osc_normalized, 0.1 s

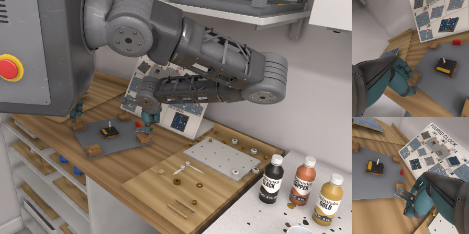R 382 -252 981, 0 0 -100, 100 -3 0, 13, tips 17 27 107, 17 65 107, 6 45 62, -10 42 56. L 432 28 995, 0 0 -100, -100 -5 0, 30, tips 15 -24 124, 24 -69 125, 6 -69 125, -10 -40 66. Base. Camera -572 -344 1522, 89 0 -45, 3 -100 6

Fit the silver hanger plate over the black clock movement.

[0.085, 0.116, 0.003, 0.002, -0.004, 0.131, 1.00, 0.000, 0.000, 0.000, 0.000, 0.000, 0.000, 0.000, 0.000, 0.000, 0.000, 0.006, -0.006, 0.000, 0.000, 0.000, 0.000, 0.000, 0.000, 0.38, 0.000, 0.000, 0.000, 0.000, 0.000, 0.000, 0.000, 0.000, 0.000, 0.000, 0.000, 0.000, 0.000, 0.000, 0.000]
